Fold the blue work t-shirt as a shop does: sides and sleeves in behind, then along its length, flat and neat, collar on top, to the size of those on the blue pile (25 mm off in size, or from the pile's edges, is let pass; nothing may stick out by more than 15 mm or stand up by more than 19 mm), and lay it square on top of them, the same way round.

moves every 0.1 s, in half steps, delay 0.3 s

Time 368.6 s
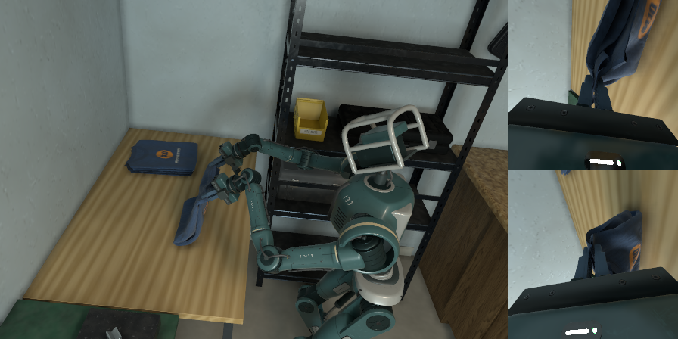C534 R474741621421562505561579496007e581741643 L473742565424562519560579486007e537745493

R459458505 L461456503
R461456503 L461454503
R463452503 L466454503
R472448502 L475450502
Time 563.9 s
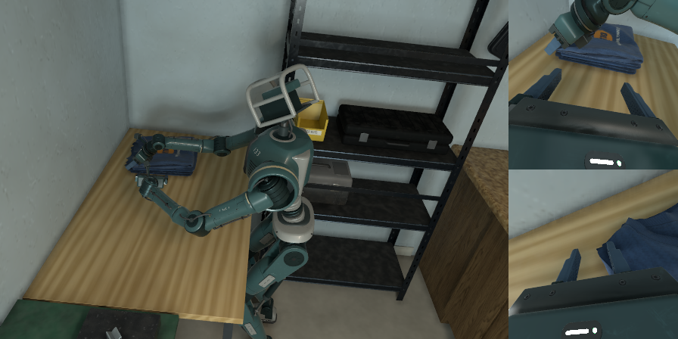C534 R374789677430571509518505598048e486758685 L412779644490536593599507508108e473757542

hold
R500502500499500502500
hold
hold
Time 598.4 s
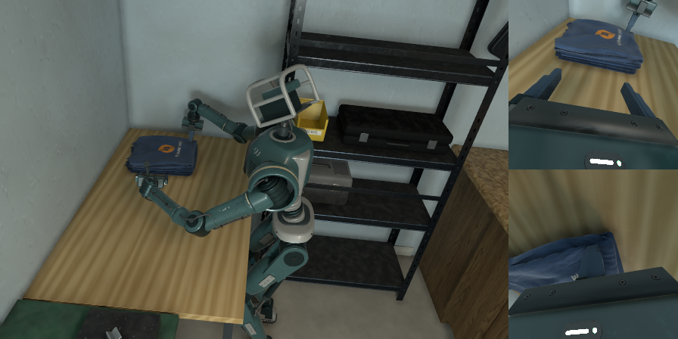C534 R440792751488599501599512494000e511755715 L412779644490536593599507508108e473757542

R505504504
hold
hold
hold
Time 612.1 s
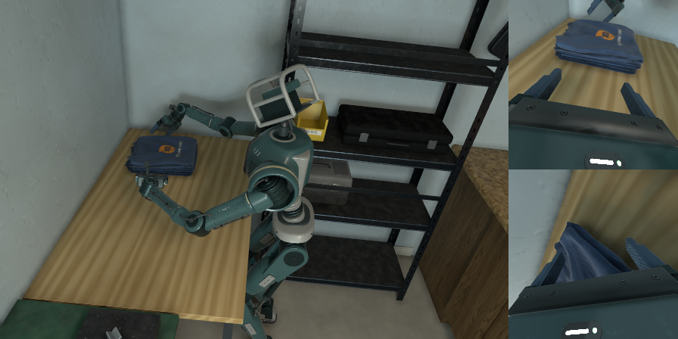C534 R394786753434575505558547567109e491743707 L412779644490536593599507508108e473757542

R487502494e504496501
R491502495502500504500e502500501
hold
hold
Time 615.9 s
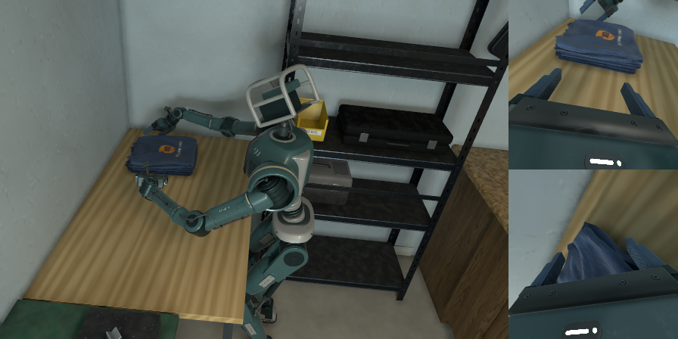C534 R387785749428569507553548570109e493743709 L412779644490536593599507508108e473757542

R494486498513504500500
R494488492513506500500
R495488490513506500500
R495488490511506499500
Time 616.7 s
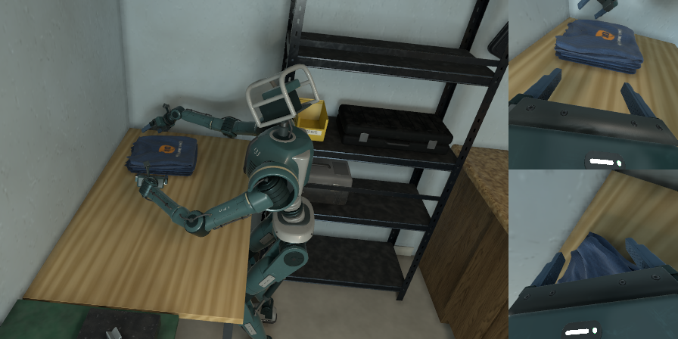C534 R385780749428566521556538574109e495745710 L412779644490536593599507508108e473757542

R486502498511494502500
R484510500510492501500
R484512500507492501500
R486514501506494502500
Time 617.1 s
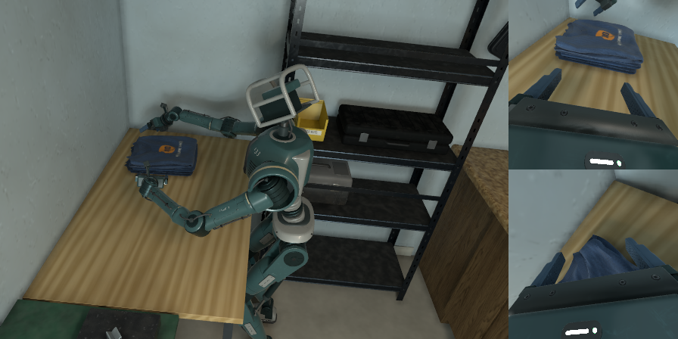C534 R383779748428564527555530578109e494745709 L412779644490536593599507508108e473757542

R486516501506496502500
R489512501504496501500
R490510499
R494510500502498501500
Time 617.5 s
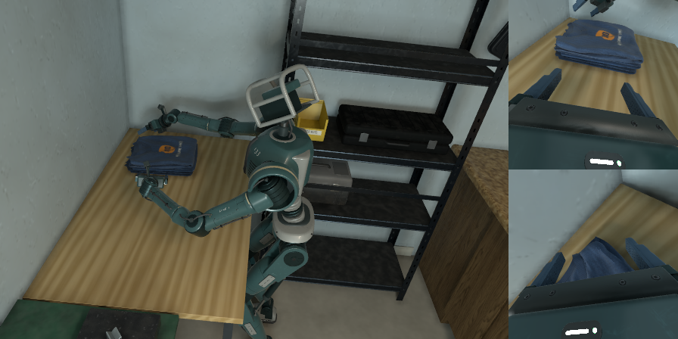C534 R380781748426561527551526582109e490744706 L412779644490536593599507508108e473757542

R494506500502498501500
hold
hold
R500502500
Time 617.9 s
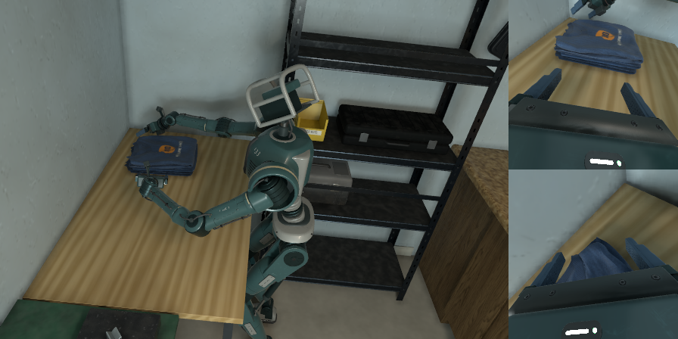C534 R378784748425560526549525584109e488742703 L412779644490536593599507508108e473757542

hold
hold
R500500500
R500504500
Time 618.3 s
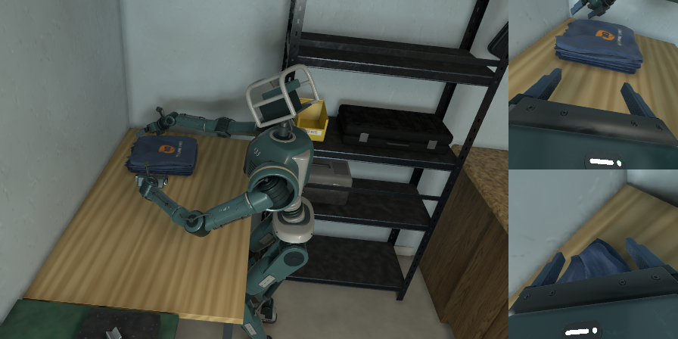C534 R377784748425560526549525584109e487742703 L412779644490536593599507508108e473757542

R498506499502500501500
R496508499
R494510498500500503500
R495512496
R495512496500500503500
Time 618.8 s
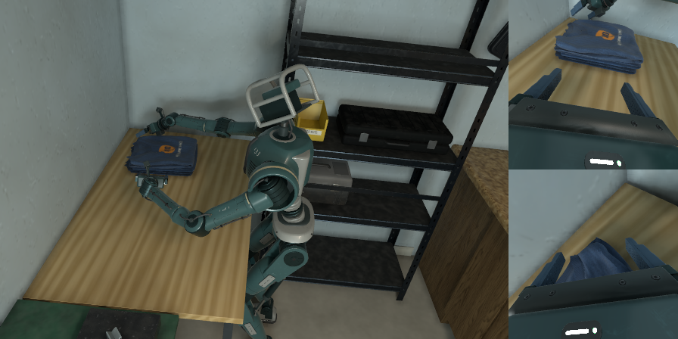C534 R377784748424560527549525584109e487742702 L412779644490536593599507508108e473757542

R495512496
R495510496502500501500
R497508497502500501500e493490496
R497508497e493486499
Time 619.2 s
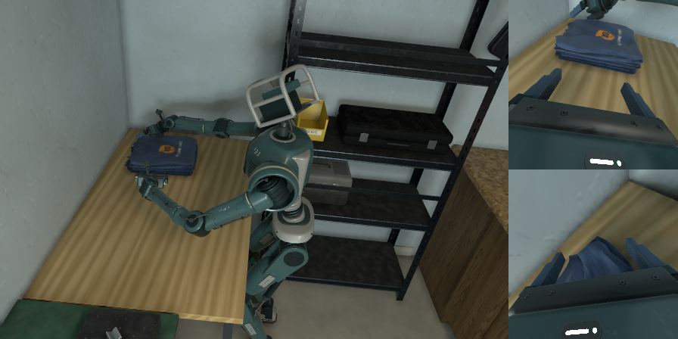C534 R376787747423558527548525584109e485741700 L412779644490536593599507508108e473757542

Re494488500
hold
R500500503
hold
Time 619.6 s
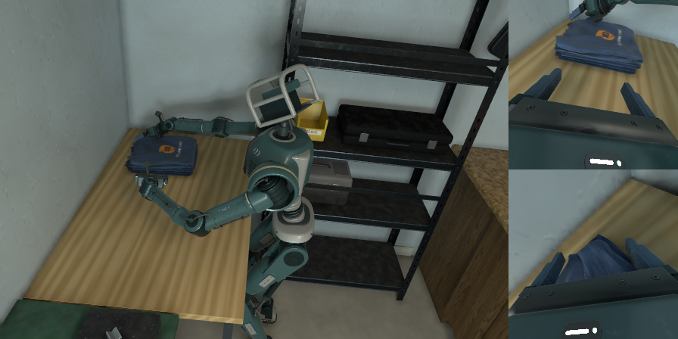C534 R375789747423557527548525584109e483739699 L412779644490536593599507508108e473757542

hold
R498500499500500503500
hold
R499500502499502504500
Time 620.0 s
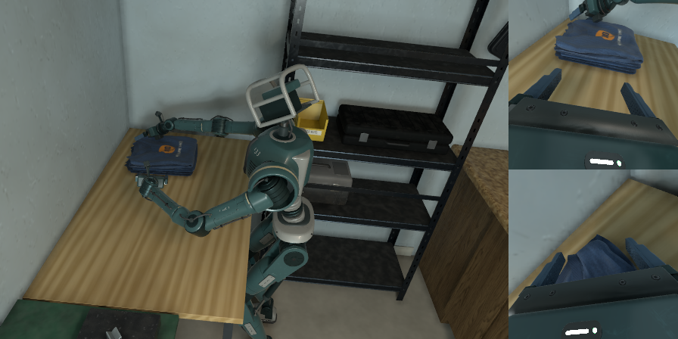C534 R375789747423557527548525584109e483739699 L412779644490536593599507508108e473757542

R497498500500502506500
R496498502499502507500
R496498502499502507500
R494496500498502509500
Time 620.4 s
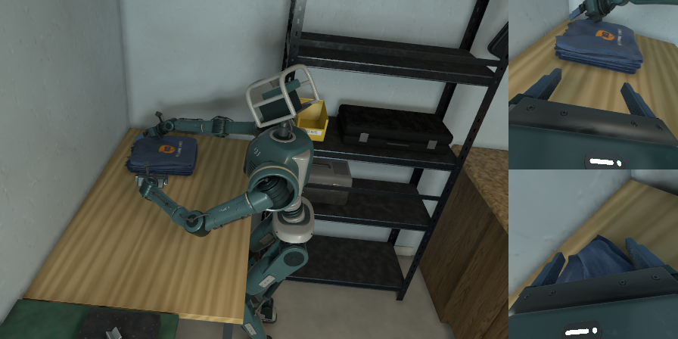C534 R375789747422555528548527583109e484740700 L412779644490536593599507508108e473757542

R496498502499502510500
R496498502499502510500
R494496500498504509500
R495496496496504505500
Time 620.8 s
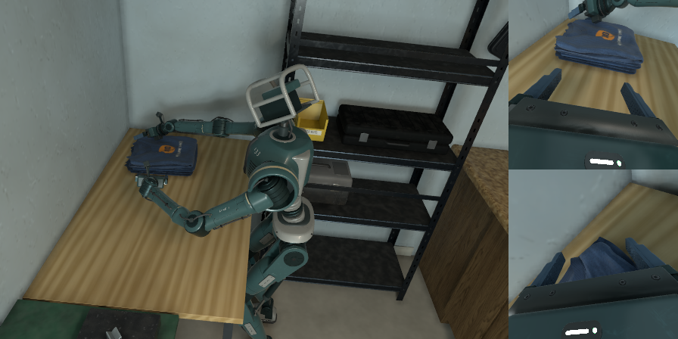C534 R374788747419551528548530582109e484741699 L412779644490536593599507508108e473757542

R498498493496502502496
R499500492496500499500
R499500489495498496496
R499498486497498495500
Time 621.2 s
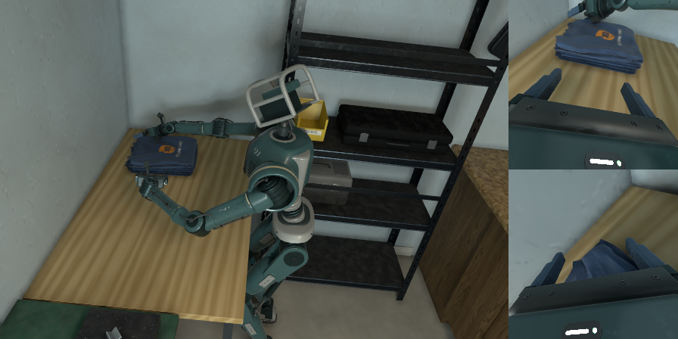C534 R373787747417548529548534581109e485742699 L412779644490536593599507508108e473757542

R502498486497496495500
R503500487497496495500
R503500487495494496496
R500498487497494497500
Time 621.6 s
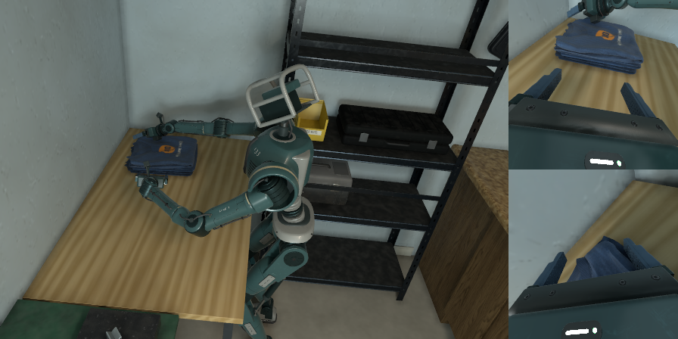C534 R373787744418550527548535580103e486742701 L412779644490536593599507508108e473757542

R501498490497494497500
R501498493500496497500
hold
R500500497500498500500
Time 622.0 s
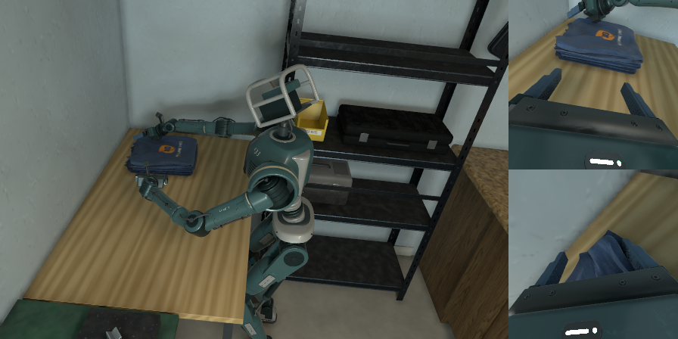C534 R374787742418553523546536581099e487742703 L412779644490536593599507508108e473757542

hold
hold
hold
hold
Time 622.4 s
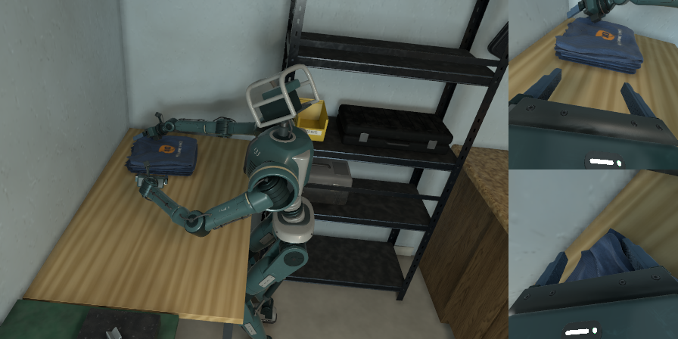C534 R374787741418554521544535582099e488742703 L412779644490536593599507508108e473757542

R498500499501500498500
R500500497503500497500
R498500496504498498500
R498502496504498498500
R498502496505498497500
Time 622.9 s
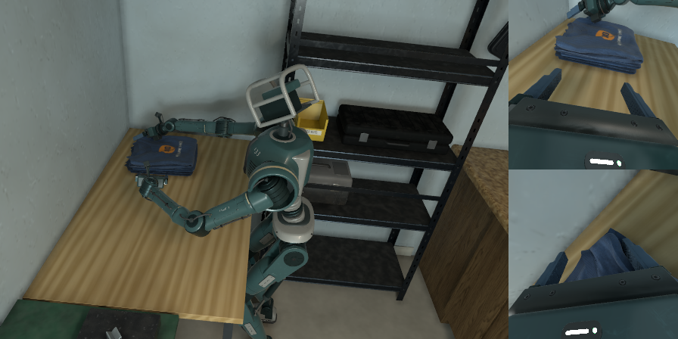C534 R374787741419555521545534583099e487742703 L412779644490536593599507508108e473757542

R497500495505498497500
R498502493505498497500
R500504494505498497500
R498504496505498497500
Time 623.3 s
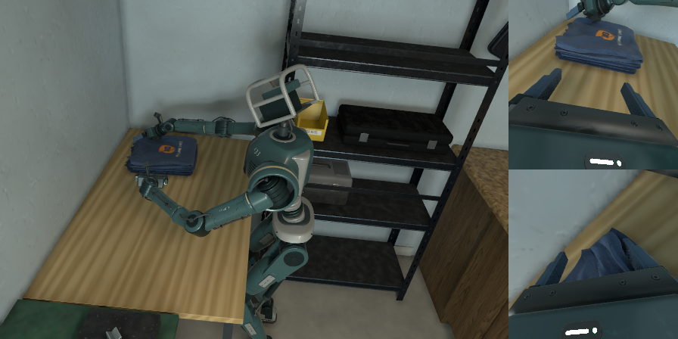C534 R373787740420555522544530585099e487742702 L412779644490536593599507508108e473757542

R498504496504498498500
R497506495504498498500
R500508497
R500506497503498500500
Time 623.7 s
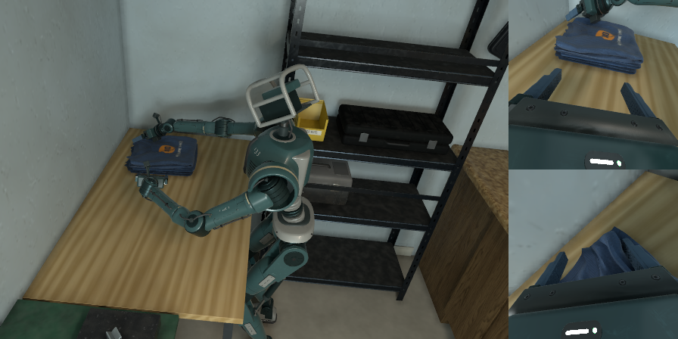C534 R373788738420556523543526586099e486742702 L412779644490536593599507508108e473757542

R501506498
R498506499
R498506499
hold
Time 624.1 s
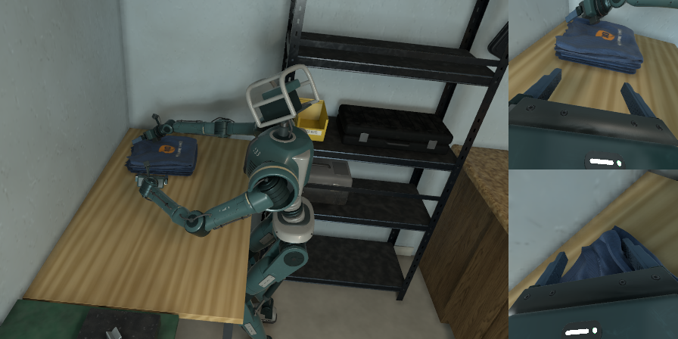C534 R373789738420556524542524587099e486742701 L412779644490536593599507508108e473757542

R501506498
hold
hold
hold
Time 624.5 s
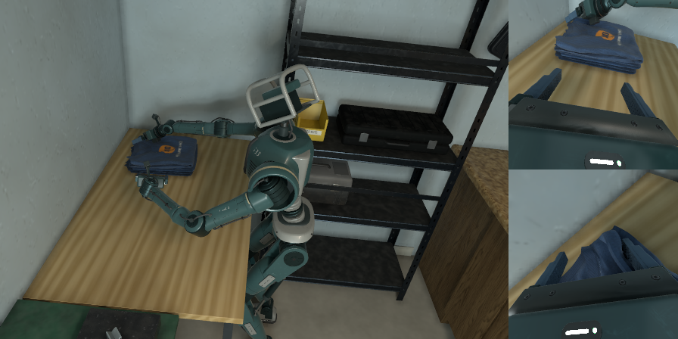C534 R373789738420556524543523587099e486742701 L412779644490536593599507508108e473757542

hold
R500506497
hold
R501506496
R501506493
Re503496505
R501506493
R501506493
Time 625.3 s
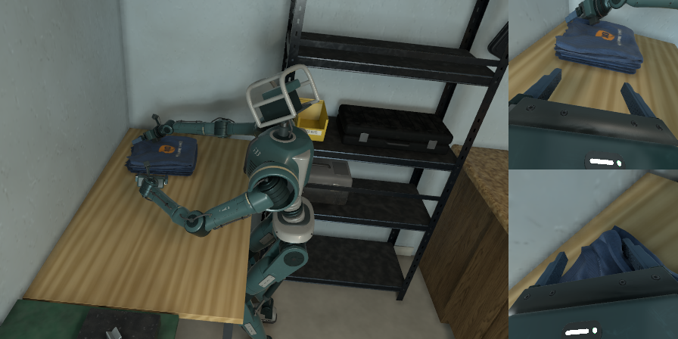C534 R373789738420555524542523588099e486743701 L412779644490536593599507508108e473757542

R501506493
R501506493
R501506493
R501506493
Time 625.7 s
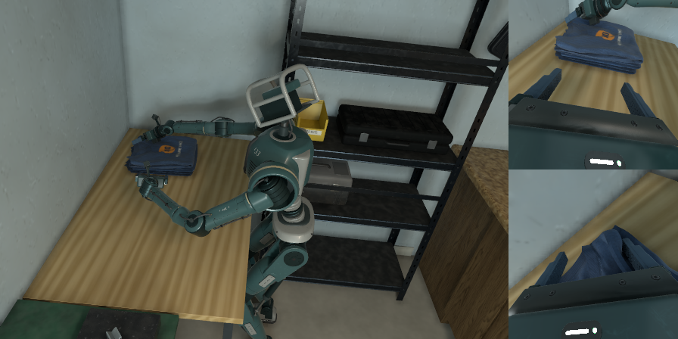C534 R373789737420555524542523588099e486742702 L412779644490536593599507508108e473757542

hold
hold
R501506496
hold
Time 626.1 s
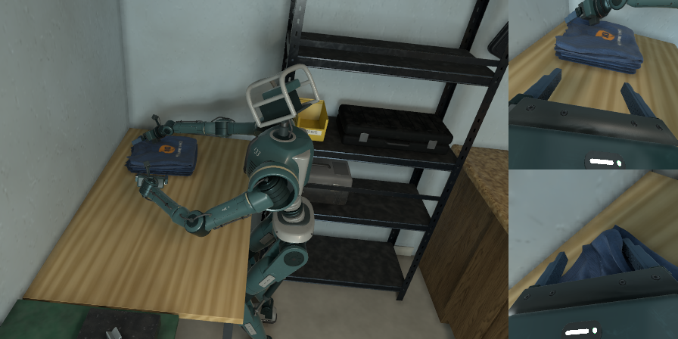C534 R373789737420555524542523588099e487742702 L412779644490536593599507508108e473757542

hold
R501506496
hold
R501506493
hold
R502506491
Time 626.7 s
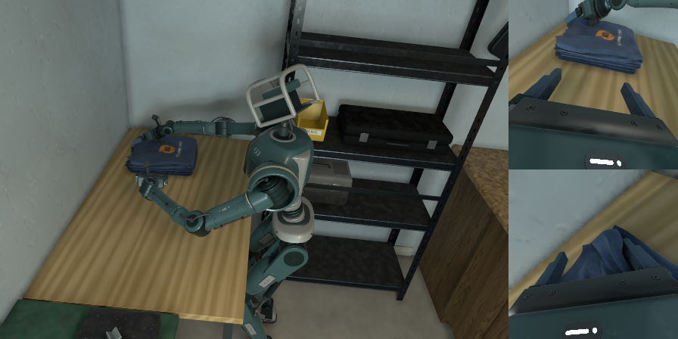C534 R373789736420555524542523588099e487742703 L412779644490536593599507508108e473757542

hold
R502504491
R502504491497498500500
R502506491
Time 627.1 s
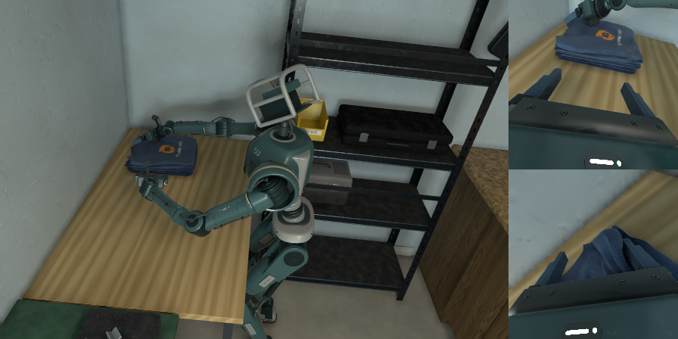C534 R373789735420555524542523588099e488742703 L412779644490536593599507508108e473757542

hold
R501506493
R502506491
hold
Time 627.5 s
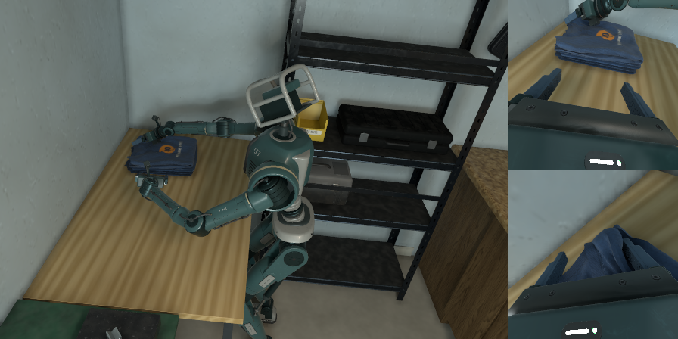C534 R373789735420555523541523588099e489743704 L412779644490536593599507508108e473757542

hold
hold
R501504496
R501502496497500497500
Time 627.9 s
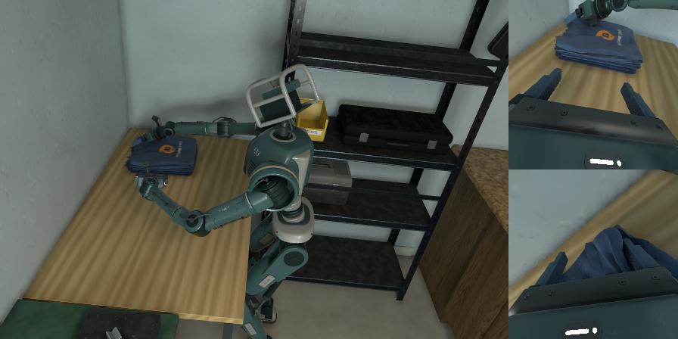C534 R373789734420555523541523588099e489743705 L412779644490536593599507508108e473757542

R501498498
R500494500
R500490503
R500490506
R501492511
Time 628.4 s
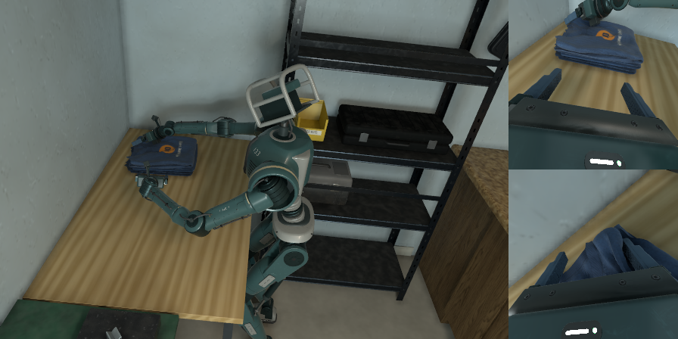C534 R373788733420556522541524588099e489743705 L412779644490536593599507508108e473757542

R501494514
R501496514498502499500
R500496513
R500496513
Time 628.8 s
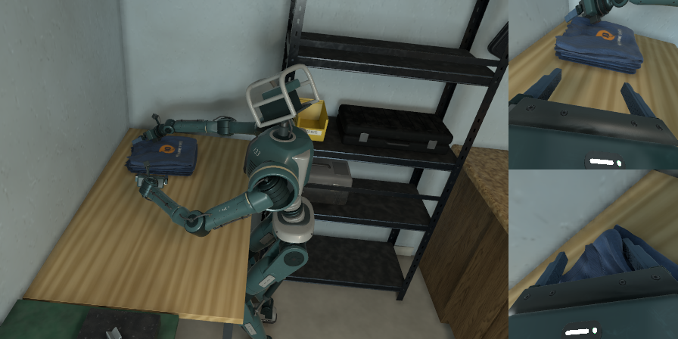C534 R373787736420556522541524588099e489742705 L412779644490536593599507508108e473757542

R501496514501502498500
R503496515500502497500
R501496514
R501496514498502499500
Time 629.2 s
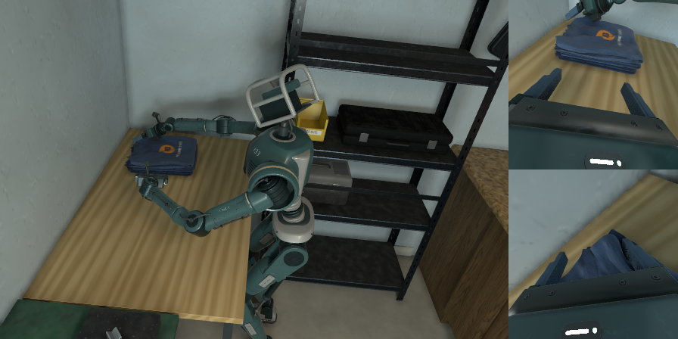C534 R374786739421557523543524587099e488741705 L412779644490536593599507508108e473757542

R502496513498504499500
R502496513
R504496514500504497500
R502496513
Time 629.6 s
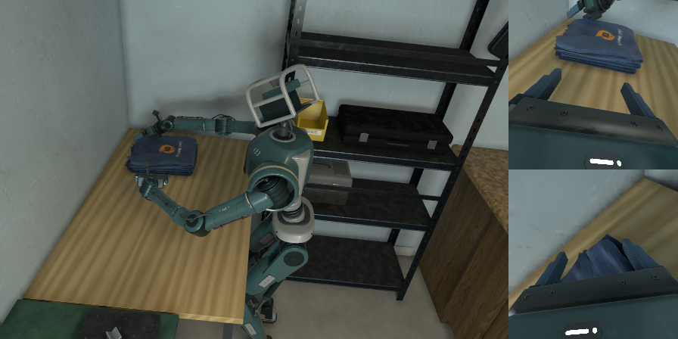C534 R374785742422558524545524586099e487739704 L412779644490536593599507508108e473757542

R502496513
R502498513500502500500
R502498510500504497500
R502498507
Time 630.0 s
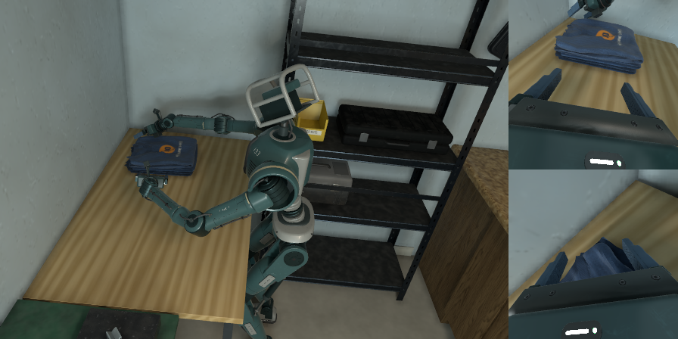C534 R374784744423559525546524585099e485738703 L412779644490536593599507508108e473757542

R502498504
hold
hold
hold
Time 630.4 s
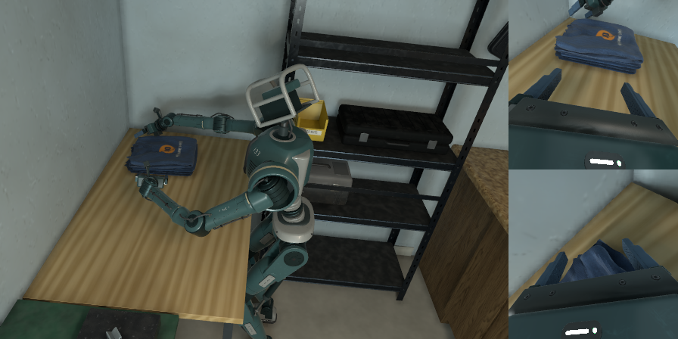C534 R375784746425560526548523585099e484737702 L412779644490536593599507508108e473757542

R502498501497500500500
R506494502496502499503
R509490505494502498500
R513490506491502498505
R518486507489502498500
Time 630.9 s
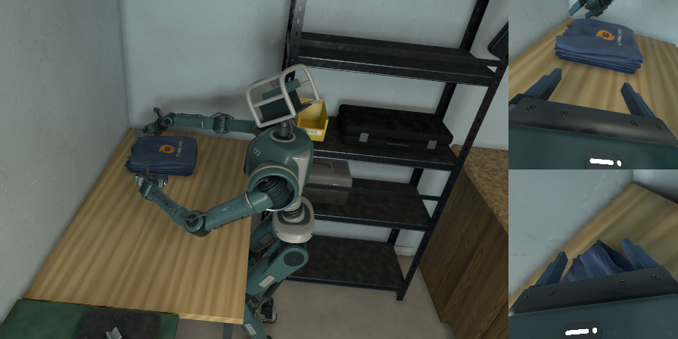C534 R375783746425561526548524584099e485737703 L412779644490536593599507508108e473757542

R523486507487502497503
R525486508485502495500
R526488507485502493500
R529490506484502491500
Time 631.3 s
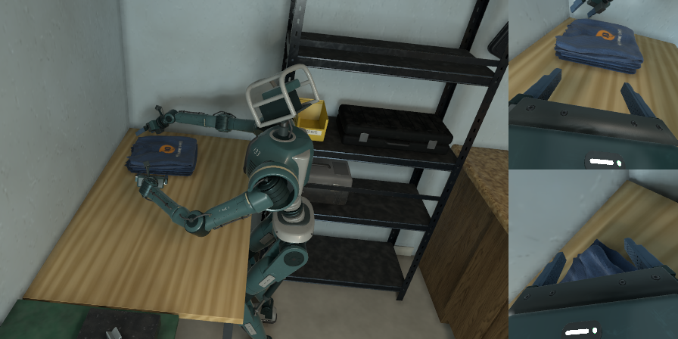C534 R379780747426564522550530581108e489736708 L412779644490536593599507508108e473757542

R531492503484502491500
R534496503485502490500
R534500500485502490500
R534502500485502490500
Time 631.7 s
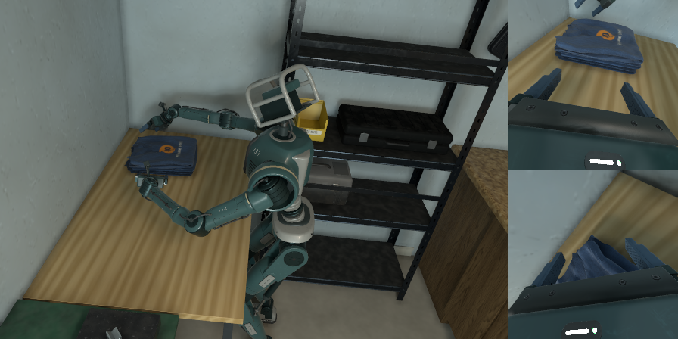C534 R384778749430570516553535577108e493735713 L412779644490536593599507508108e473757542

R534502500485502487500
R534504500486502485500
R533506499488502487500
R531508498491500489500
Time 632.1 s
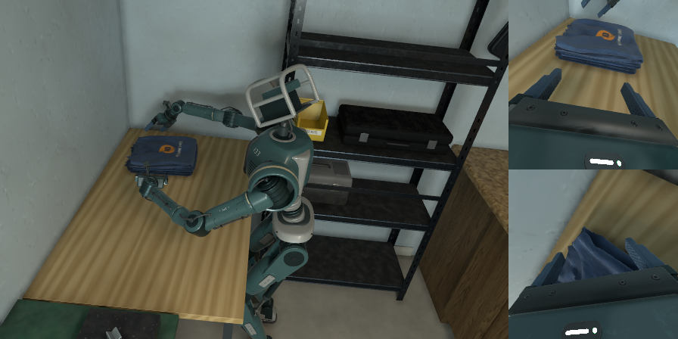C534 R391778749436576510557539572108e497734716 L412779644490536593599507508108e473757542

R528510498494500492500
R520514496
R509518492
R504514493
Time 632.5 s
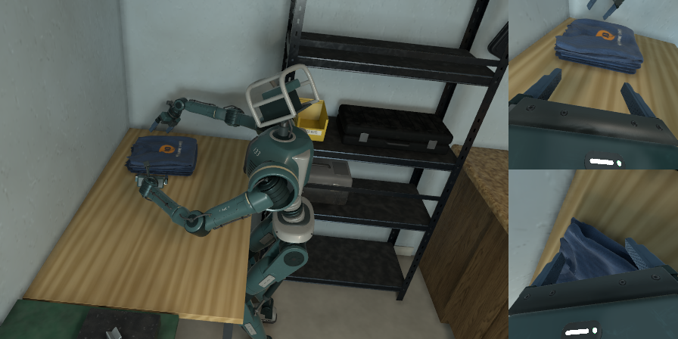C534 R399780749443582503561539569108e500734719 L412779644490536593599507508108e473757542

R501510496
hold
hold
hold
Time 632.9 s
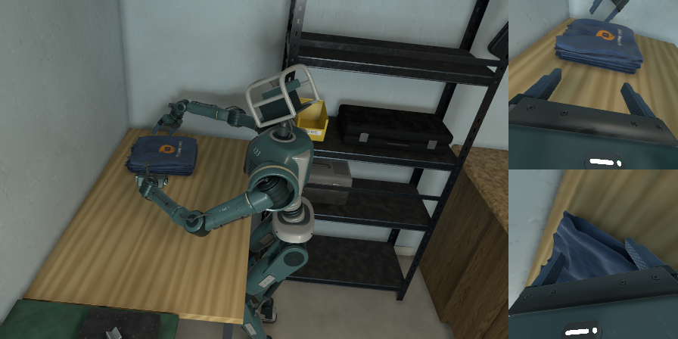C534 R400783748444583503561539568108e502736720 L412779644490536593599507508108e473757542

hold
R498502499
R495502496
R495502493
R495502493
R495502493
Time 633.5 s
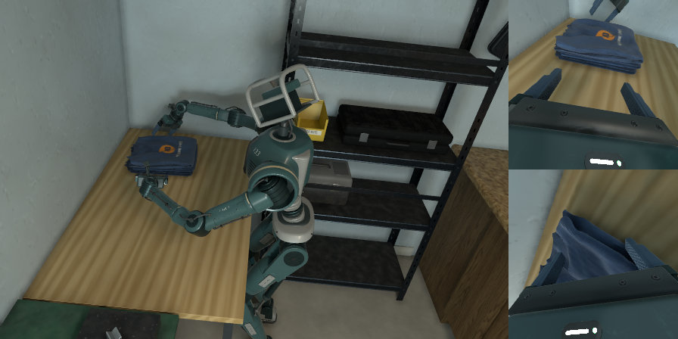C534 R400783747444583503561539569108e501736719 L412779644490536593599507508108e473757542

R494502492
R492504491
R493504489
R495504490
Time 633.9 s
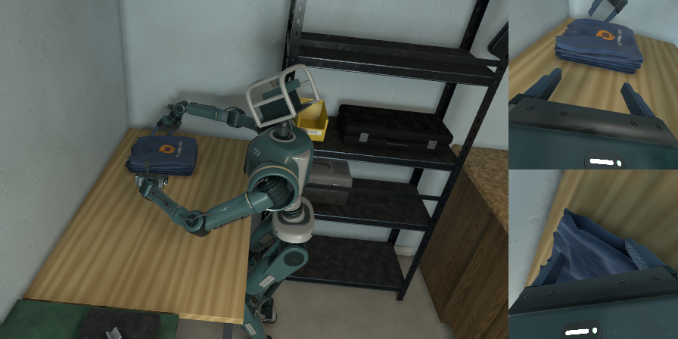C534 R399784746444583503561539569108e500736718 L412779644490536593599507508108e473757542

R498504490
R496504489
R498504490
R497504492
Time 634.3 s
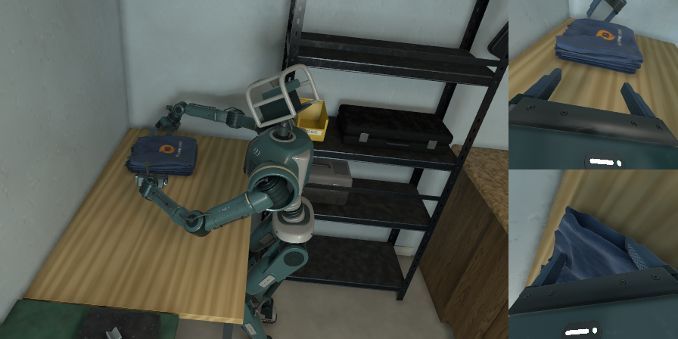C534 R397785744444583503561539569108e500737718 L412779644490536593599507508108e473757542

R498506493
R497508495
R498510496
R498508499
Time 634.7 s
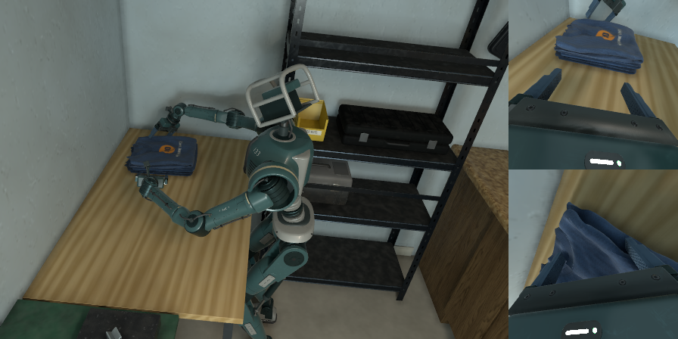C534 R397785742444583503561539569108e500737718 L412779644490536593599507508108e473757542

R500508500
hold
hold
R500506497
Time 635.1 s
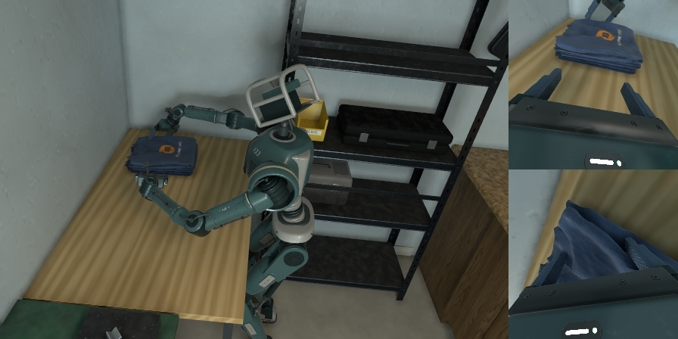C534 R397786741444583504561539569108e499738717 L412779644490536593599507508108e473757542

hold
hold
hold
hold
hold
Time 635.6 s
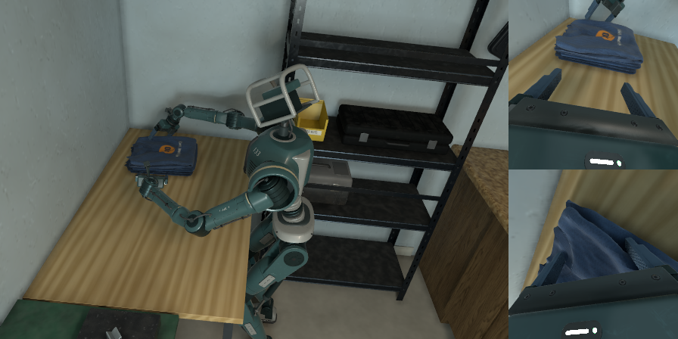C534 R397787741444583504561538569108e500738717 L412779644490536593599507508108e473757542

R500506497
R500506494
hold
R501506493
R501506493
R499506492
R499506492
hold
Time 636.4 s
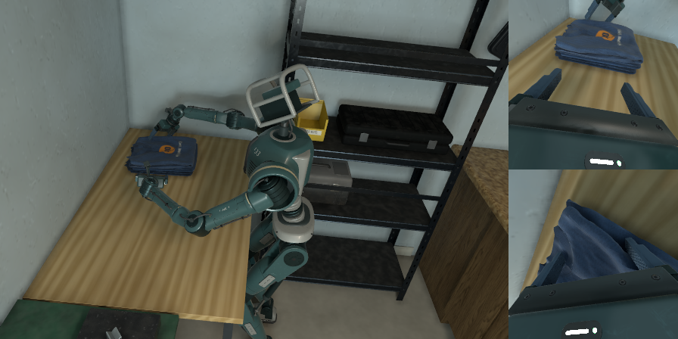C534 R397787740444583504561538569108e500738718 L412779644490536593599507508108e473757542

R501506493
R501506493
R501506493
R501506493
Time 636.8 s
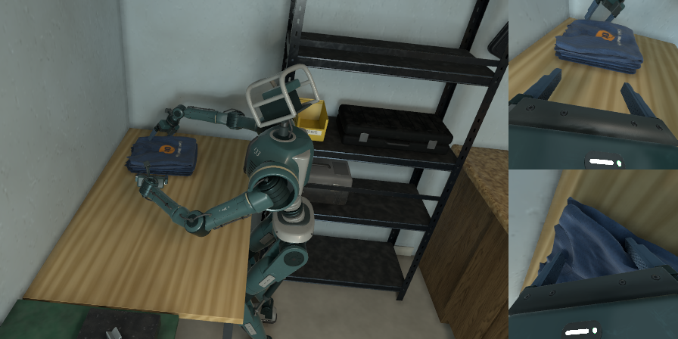C534 R397787740444583504561538569108e500738718 L412779644490536593599507508108e473757542

hold
R500506494
hold
hold
